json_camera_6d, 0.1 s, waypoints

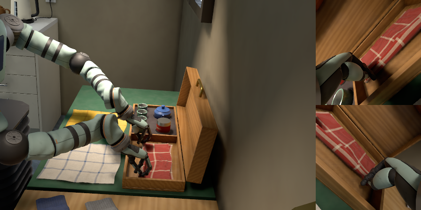R -65 222 1163, -1 92 40, 100 1 1, 0, tips 9 47 99, 16 31 100, 3 56 104. L -67 142 1349, 0 92 40, -100 0 0, 0, tips 8 -46 102, 17 -32 101, 3 -55 104. Base. Camera 1483, 8 -91 -40
{"right": {"position": [-0.065, 0.222, 1.163], "rotation": [-0.009, -0.400, 0.917, 1.000, 0.006, 0.013], "gripper": 0.000, "thumb": [0.009, 0.047, 0.099], "index": [0.016, 0.031, 0.100], "middle": [0.003, 0.056, 0.104]}, "left": {"position": [-0.067, 0.142, 1.349], "rotation": [0.006, 0.397, -0.918, -1.000, 0.003, -0.005], "gripper": 0.000, "thumb": [0.008, -0.046, 0.102], "index": [0.017, -0.032, 0.101], "middle": [0.003, -0.055, 0.104]}, "base": [0.000, 0.000, 0.000]}

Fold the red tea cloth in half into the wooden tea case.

{"right": {"position": [-0.065, 0.222, 1.162], "rotation": [-0.008, -0.400, 0.917, 1.000, 0.007, 0.012], "gripper": 0.000, "thumb": [0.016, 0.067, 0.086], "index": [0.015, 0.018, 0.092], "middle": [0.004, 0.047, 0.101]}, "left": {"position": [-0.065, 0.141, 1.349], "rotation": [0.007, 0.401, -0.916, -1.000, 0.017, 0.000], "gripper": 0.000, "thumb": [0.018, -0.075, 0.083], "index": [0.014, -0.016, 0.090], "middle": [0.004, -0.044, 0.100]}, "base": [0.000, -0.001, 0.000]}
